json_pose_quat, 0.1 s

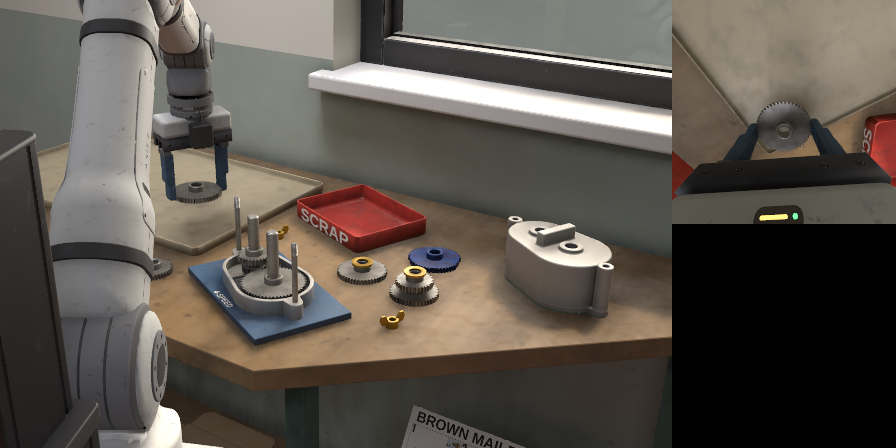R 648 105 77, 1 0 -100, 65 -76 0, 74. Camera -571 -336 573, 90 16 -40, 18 -98 0
{"arm": {"position": [0.648, 0.105, 0.077], "rotation": [0.000, 0.939, 0.344, 0.003], "gripper": 0.074}}

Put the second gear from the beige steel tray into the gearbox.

{"arm": {"position": [0.617, 0.080, 0.110], "rotation": [0.000, 0.939, 0.345, 0.001], "gripper": 0.064}}
